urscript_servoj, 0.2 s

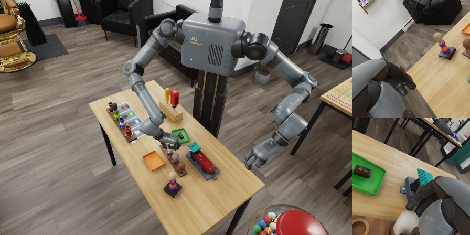R joints 31 40 -61 95 84 -64 -77, 406 -66 79, 0 1 -100, -49 87 1, 39, tips 17 21 123, 26 76 124, 6 77 124, -13 40 66. L joints -12 61 8 120 77 -65 -24, 470 370 288, 0 0 -100, -76 65 0, 58, tips 17 -10 124, 27 -84 125, 6 -85 125, -13 -40 66. Torso joints 834. Base. Camera 1108 282 1064, -66 -29 -69, -42 91 1
servoj([0.5341, 0.6936, -1.0617, 1.6522, 1.4702, -1.1177, -1.3392]) # right
rq_move(152) # right
set_thumb([0.017, 0.021, 0.123]) # right
set_index([0.026, 0.076, 0.124]) # right
set_middle([0.006, 0.077, 0.124]) # right
set_ring([-0.013, 0.040, 0.066]) # right
servoj([-0.2172, 1.0581, 0.1364, 2.0860, 1.3411, -1.1292, -0.4152]) # left
rq_move(101) # left
set_thumb([0.017, -0.010, 0.124]) # left
set_index([0.027, -0.084, 0.125]) # left
set_middle([0.006, -0.085, 0.125]) # left
set_ring([-0.013, -0.040, 0.066]) # left
set_torso([0.834])
set_base([0.000, 0.000, 0.0000])

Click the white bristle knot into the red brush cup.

servoj([0.5335, 0.6924, -1.0622, 1.6502, 1.4687, -1.1162, -1.3406]) # right
rq_move(125) # right
set_thumb([0.017, 0.014, 0.123]) # right
set_index([0.026, 0.079, 0.124]) # right
set_middle([0.006, 0.080, 0.125]) # right
rq_move(100) # left
